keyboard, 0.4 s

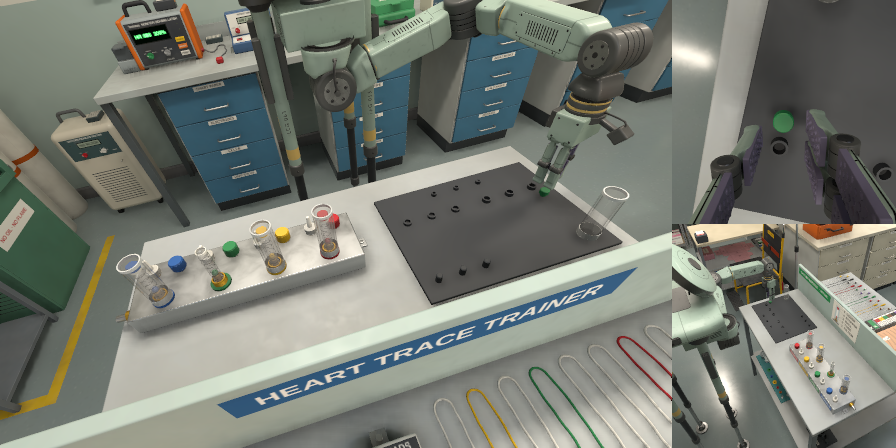R 427 451 542, 0 100 0, -86 0 -51, 34. Base. Camera 521, -8 71 70, 99 11 0

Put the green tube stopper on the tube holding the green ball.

> f1
